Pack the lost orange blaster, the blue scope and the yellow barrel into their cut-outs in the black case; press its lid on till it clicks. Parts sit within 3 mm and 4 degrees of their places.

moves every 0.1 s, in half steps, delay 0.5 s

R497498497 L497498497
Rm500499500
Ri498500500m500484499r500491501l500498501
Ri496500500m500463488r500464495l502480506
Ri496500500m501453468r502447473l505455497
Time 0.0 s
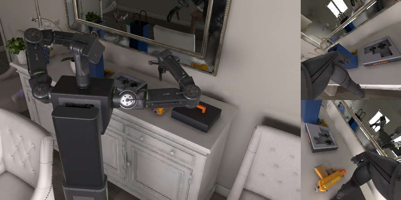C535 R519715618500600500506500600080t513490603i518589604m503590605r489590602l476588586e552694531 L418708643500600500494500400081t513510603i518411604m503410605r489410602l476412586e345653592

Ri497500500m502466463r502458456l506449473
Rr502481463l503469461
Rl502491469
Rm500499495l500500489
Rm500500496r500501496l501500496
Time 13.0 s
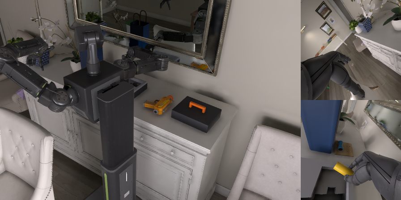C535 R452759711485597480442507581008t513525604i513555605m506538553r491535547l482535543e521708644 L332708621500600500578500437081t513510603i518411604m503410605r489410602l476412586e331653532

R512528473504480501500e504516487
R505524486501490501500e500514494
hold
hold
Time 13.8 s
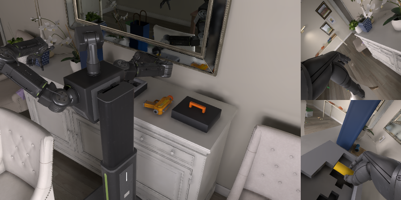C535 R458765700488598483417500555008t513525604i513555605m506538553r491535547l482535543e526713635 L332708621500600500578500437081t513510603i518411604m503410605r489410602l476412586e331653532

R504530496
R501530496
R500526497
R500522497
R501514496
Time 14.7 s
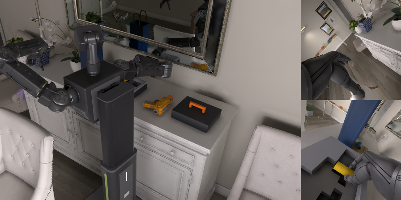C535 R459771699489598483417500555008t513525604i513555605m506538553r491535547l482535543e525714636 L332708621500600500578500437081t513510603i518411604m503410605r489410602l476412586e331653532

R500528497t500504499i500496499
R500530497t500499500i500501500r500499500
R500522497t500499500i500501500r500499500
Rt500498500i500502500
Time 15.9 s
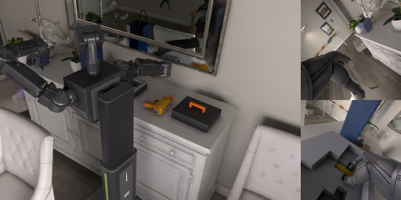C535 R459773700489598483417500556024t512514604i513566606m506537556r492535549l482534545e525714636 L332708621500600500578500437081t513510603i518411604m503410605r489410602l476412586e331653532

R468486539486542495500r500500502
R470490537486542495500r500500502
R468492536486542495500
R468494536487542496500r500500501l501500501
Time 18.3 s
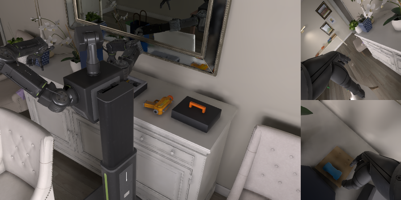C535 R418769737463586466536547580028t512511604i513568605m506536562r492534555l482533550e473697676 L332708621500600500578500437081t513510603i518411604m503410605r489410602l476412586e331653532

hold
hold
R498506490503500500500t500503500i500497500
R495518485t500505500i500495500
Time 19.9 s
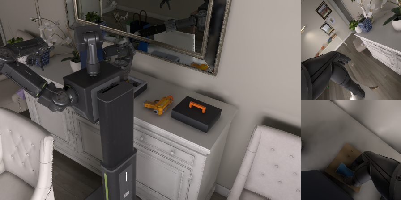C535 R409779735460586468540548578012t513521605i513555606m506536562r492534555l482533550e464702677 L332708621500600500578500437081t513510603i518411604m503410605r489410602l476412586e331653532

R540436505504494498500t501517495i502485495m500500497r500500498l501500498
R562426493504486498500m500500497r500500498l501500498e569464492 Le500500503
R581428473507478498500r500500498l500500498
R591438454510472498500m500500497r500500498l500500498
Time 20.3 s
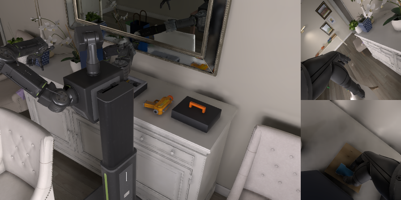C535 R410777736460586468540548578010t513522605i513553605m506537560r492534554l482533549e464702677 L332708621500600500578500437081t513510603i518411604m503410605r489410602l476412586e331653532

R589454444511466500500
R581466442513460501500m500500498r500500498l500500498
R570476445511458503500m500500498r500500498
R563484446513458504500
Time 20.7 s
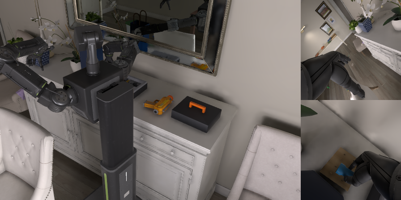C535 R419767736463587468535545582010t512523604i513553605m506537557r492533551l483533547e476696675 L332708621500600500578500437081t513510603i518411604m503410605r489410602l476412586e331653532

R556490448513458504500
R554492449513458504500m500501499r500501499l500501499
R551494449513458504500
R550496448514458505500e557530444
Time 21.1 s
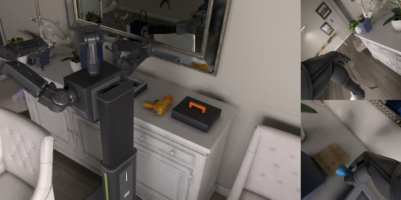C535 R434760727470590468516538591010t512523604i513553605m506537554r492533549l482533544e497698667 L332708621500600500578500437081t513510603i518411604m503410605r489410602l476412586e331653532

R548498450514458505500e554536438
R547498451514460505500r499501499l500501500e548534438
R547498451513460507500
R547500451511460505500
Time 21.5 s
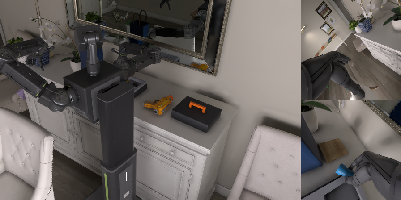C535 R445759717477592469488529595010t512523604i513553605m506538553r492534548l482534543e511702657 L332708621500600500578500437081t513510603i518411604m503410605r489410602l476412586e331653532

R547498451513458504500
R546498450514458505500
R547498451514458505500e527524440
R547498451514458505500e524530437
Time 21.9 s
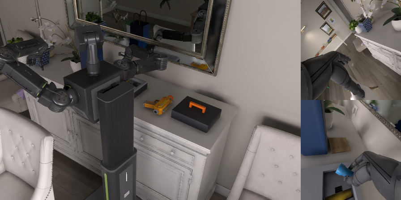C535 R452759710480594472467521592010t512523604i513553605m506538553r491535547l482534543e520708645 L332708621500600500578500437081t513510603i518411604m503410605r489410602l476412586e331653532

R547500451513460504500
R547502451514460505500
R546506452511460505500
R543510455511462505500
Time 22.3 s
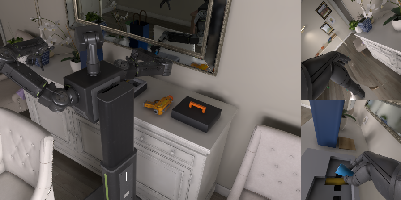C535 R461759702484596476444512582010t512523604i513553605m506538553r491535547l482535543e526712634 L332708621500600500578500437081t513510603i518411604m503410605r489410602l476412586e331653532

R533520465509472503500
R521528478506482503500
R510522487
R504510493500496500500
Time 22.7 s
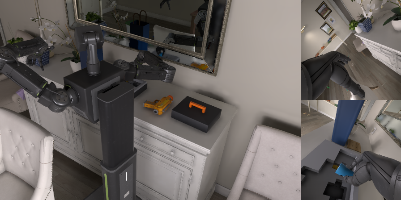C535 R469759694487597481425503566010t512523604i513553605m506538553r491535547l482535543e530717623 L332708621500600500578500437081t513510603i518411604m503410605r489410602l476412586e331653532

hold
R500498497
hold
R500500497
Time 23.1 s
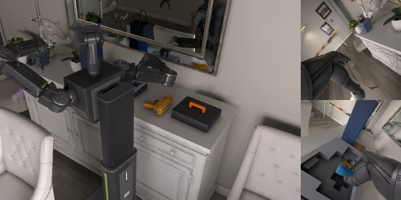C535 R474764689487598483417499555010t512523604i513553605m506538553r491535547l482535543e530719618 L332708621500600500578500437081t513510603i518411604m503410605r489410602l476412586e331653532

R500510497e497508500
R499520499501502499500e497510500
R497528497e496510502
R497530497e497508503
R500526497501500499500e497506503
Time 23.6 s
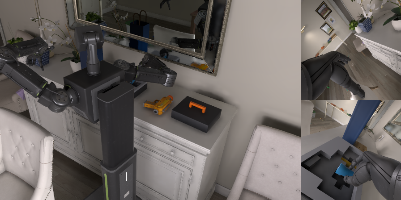C535 R474764689488598483416499555010t512523604i513553605m506538553r491535547l482535543e530719618 L332708621500600500578500437081t513510603i518411604m503410605r489410602l476412586e331653532

R500522497e497508503
R500512497
hold
hold
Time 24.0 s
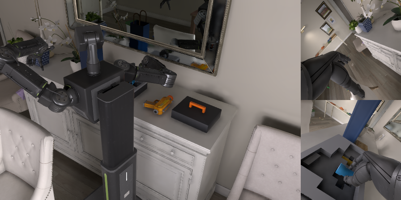C535 R474769689488598483417500556010t512523604i513553605m506538553r491535547l482535543e530721618 L332708621500600500578500437081t513510603i518411604m503410605r489410602l476412586e331653532

hold
R500518497t501508498i501492498r500501500 Lt500496501i500505501m500505500r500505500l500503502
R500538497t499500500i500499500r500500499
R500542497t500499500i500501500r500499500 Lt500496501i500505501m500505500r500505500l500503502
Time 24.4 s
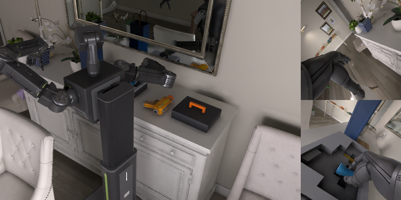C535 R474772689489598483417500555010t512523604i513553605m506538553r491535547l482535543e530722619 L332708621500600500578500437081t513510603i518411604m503410605r489410602l476412586e331653532

R501530499t500499500i500501500r500499500 L500500497500502500500t500495501m500501500r500503500l500503501
R503514497t500498500i500502500 L500508494500508500500t500485502i500507501m500503500l500502501
R503506497t500498500i500503500r500501500 L498516493500518500500t500496501i500501500m500501500
R503482500t500493500i500508500m500499503r500500502l500499502 L496526490500528500500t500490501i500505501m500504500
R503458500t501496500i500509500m500499506r500500504l500498505 L494534486500538500500t500506498i500497499m500501500
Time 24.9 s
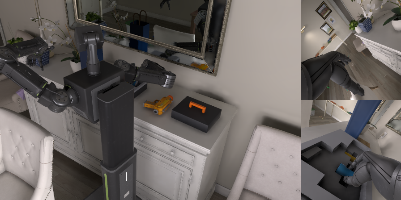C535 R473777689489598483417500555012t512521605i513554606m506538553r491535547l482535543e529723619 L332708621500600500578500437078t513506604i518416605m503415605r490415602l476415587e331653532

R500426500i500509500m500499506r500499504l500499505e506482500 L491540483500542500500
R497404497i500503500m499500505l500499503e507478498 L491542480501544499500m500499500
R489390495m499500504r500500504l500500502e506474506 L490542479501546499500
R479384496i500498500e505470515 L490544479501546499500
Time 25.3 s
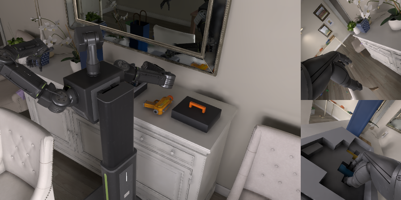C535 R474778689489598484417500555017t512518605i513557606m506537554r492535548l482534543e529723619 L331711620500600500571500430066t513497606i518420606m503418605r490417602l476417588e329655530

R462386497l501500502 L491544480500546500500
R449394498e501450537 L491542483500546500500
R436406497r500500501l500500501 L493542485500546500500
R431418497 L491542483501546499500
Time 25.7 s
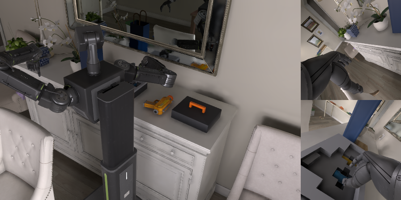C535 R473760689489598484417500555022t513515605i513564606m505536561r492534553l482533549e530719619 L329719617500600500547500412073t513503604i518418605m503418605r490417602l476417588e324662524

R438436496 L491542480501546499500e485542478
R452454495 L491542480501544499500e487542482
R473474496 L491542480501544501500e488540489
R489488497 L493542482501546501500
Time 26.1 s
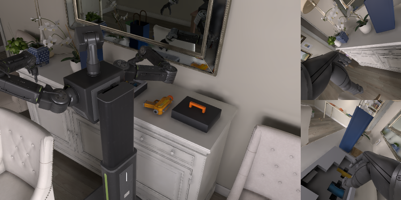C535 R463742690489598484417500555022t513515605i513563606m505536562r492534555l482533550e531712624 L328727615500600499520499402073t513503604i518418605m503418605r490417602l476417588e320670519

L491542483500546500500
L491544483500546500500
L491542483500546500500
L491542480500546500500
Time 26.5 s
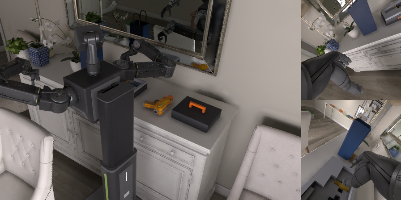C535 R456735689489598483417500555022t513515605i513563606m505536562r492534555l482533550e529708630 L326735612500600500492500400073t513503604i518418605m503418605r490417602l476417588e318678516

L491542480500546500500
L491544483500546500500
L493542485503546500500
L493540485503542500500e499530516
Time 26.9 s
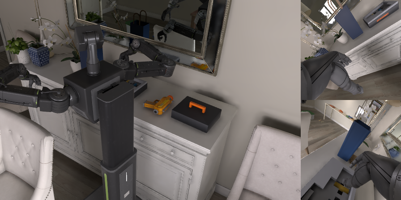C535 R455735690489598483417500555022t513515605i513563606m505536562r492534555l482533550e529708631 L325741609500600500468500405073t513503604i518418605m503418605r490417602l476417588e316686515

L494532486500534500500
L495524487500526500500
L498512493500516500500
hold
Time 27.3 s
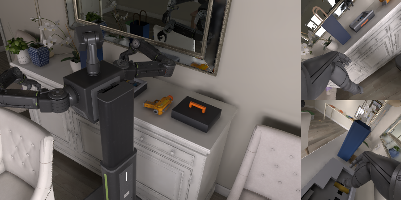C535 R455735689489598484417500555022t513515605i513563606m505536562r492534555l482533550e529708631 L323749607500600500442500418073t513503604i518418605m503418605r490417602l476417588e315694517

hold
hold
hold
hold
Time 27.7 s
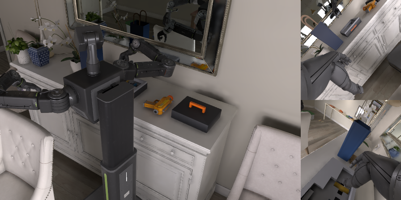C535 R455735690489598483417500555022t513515605i513563606m505536562r492534555l482533550e529708631 L322754605501600500429501430073t513503604i518418605m503418605r490417602l476417588e315698519

L500498494
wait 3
B500500499
B496502491
L500500497 B488506477
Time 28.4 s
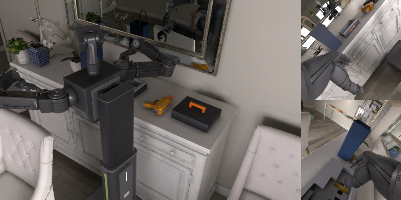C535 R455735690489598483417500555022t513515605i513563606m505536562r492534555l482533550e529708631 L322754605500600500428500431073t513503604i518418605m503418605r490417602l476417588e315698519

B479511461
B473515447
B468518437
B465519431
B464520430
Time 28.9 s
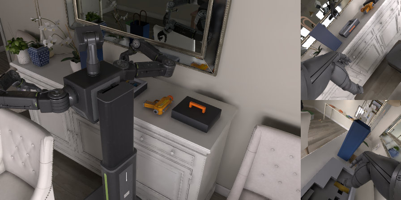C535 R458735689489598483418500557022t513515605i513563606m505536562r492534555l482533550e532708626 L323755606501600500427500432073t513503604i518418605m503418605r490417602l476417588e315698520

B466519433
B470517440
B476513452
B483509466
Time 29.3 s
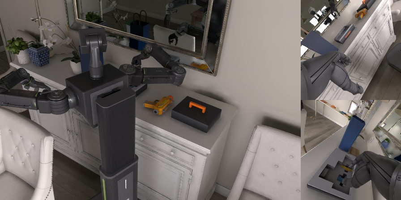C535 R486735670486598486428500569022t513515605i513563606m505536562r492534555l482533550e549708594 L340754610500600500417500445073t513503604i518418605m503418605r490417602l476417588e317698528

B492505483
B498500492
B499495490
B498491479
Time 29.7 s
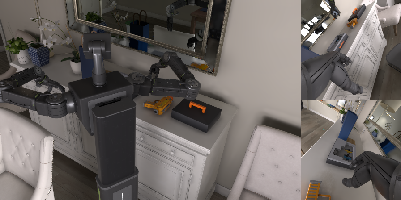C535 R515735641483598489444499583022t513515605i513563606m505536562r492534555l482533550e561708560 L360754613500600500407500463073t513503604i518418605m503418605r490417602l476417588e321698537

B497488468
B495484459
B494481450
B493478442
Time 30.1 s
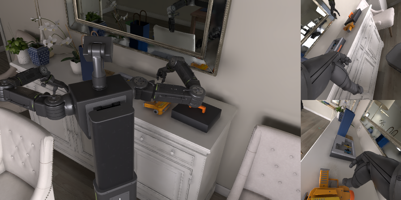C535 R520735637483598490447500585022t513515605i513563606m505536562r492534555l482533550e563708553 L363754614501600500406501466073t513503604i518418605m503418605r490417602l476417588e323698540

B492476435
B491473429
B490471424
B489470421
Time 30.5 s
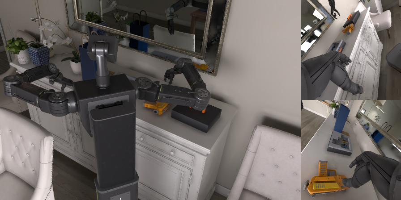C535 R538735630482598491456500590022t513515605i513563606m505536562r492534555l482533550e573708540 L380754623501600500403501476073t513503604i518418605m503418605r490417602l476417588e333698555

B489470419
B489469418
B489469419
B490471421
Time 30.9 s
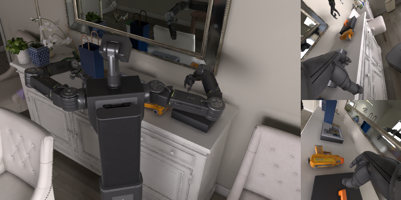C535 R574735608481598496477500597022t513515605i513563606m505536562r492534555l482533550e588708515 L419755637501600500400501499073t513503604i518418605m503418605r490417602l476417588e355698579

B490472424
B491473429
B492476436
B493479443
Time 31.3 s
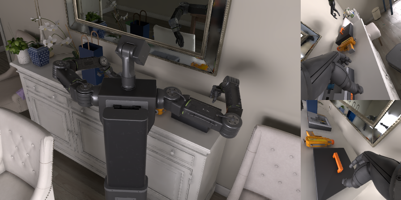C535 R607735575480598501501500600022t513515605i513563606m505536562r492534555l482533550e597708482 L464754641500600500403500523073t513503604i518418605m503418605r490417602l476417588e387698600

B494481451
B495484460
B497489469
B498493479
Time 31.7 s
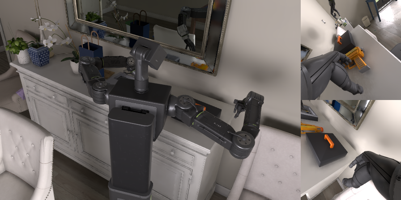C535 R626735545480598504520500598022t513515605i513563606m505536562r492534555l482533550e599708452 L498754637500600500409500541073t513503604i518418605m503418605r490417602l476417588e419698612

B499496490
hold
hold
hold
